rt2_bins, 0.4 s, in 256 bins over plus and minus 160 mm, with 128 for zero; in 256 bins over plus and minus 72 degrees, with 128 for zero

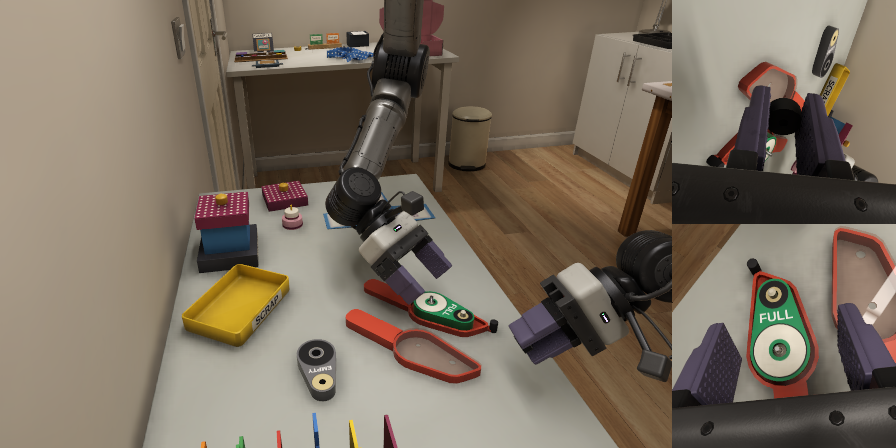R 153 -101 70, -2 81 -58, 100 2 0, 72. L 203 78 85, 60 -56 -57, 37 -44 82, 22. Base. Camera 703 209 519, -65 -58 -49, -65 76 -3

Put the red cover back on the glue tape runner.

0 177 98 128 126 128 128 113 128 128 128 128 128 128 255 128 128 128
